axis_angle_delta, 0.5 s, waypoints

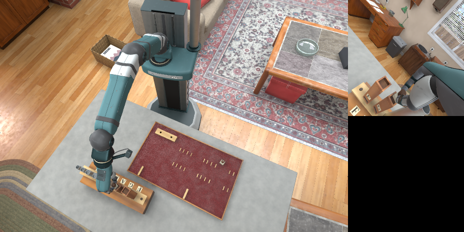R 805 20 294, 0 3 -100, 100 -3 0, 4, tips 15 33 125, 16 59 125, 6 44 66. Base. Camera 861 331 1154, -42 -15 -89, -24 97 -5

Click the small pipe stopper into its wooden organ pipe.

position: 0.1 0.2 -0.4; rotation: 0.29 0.89 -0.35 1.5; gripper: 0.0; thumb: 0.1 0.6 -0.1; index: 0.1 -0.6 -0.2; middle: 0.0 0.0 0.0
base: 0.0 0.0 0.0
